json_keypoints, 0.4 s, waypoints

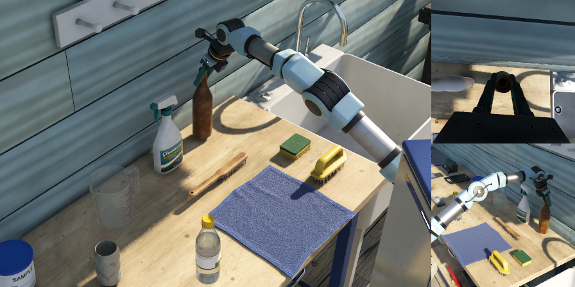R 733 -719 223, 34 -34 -88, -72 -69 -1, 28. Camera 836 1006 1349, -7 -78 -63, -100 8 1
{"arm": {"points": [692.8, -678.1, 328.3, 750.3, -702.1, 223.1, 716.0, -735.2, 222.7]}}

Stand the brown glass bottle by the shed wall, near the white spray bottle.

{"arm": {"points": [692.2, -679.2, 311.1, 739.7, -712.8, 205.7, 725.3, -726.7, 205.6]}}
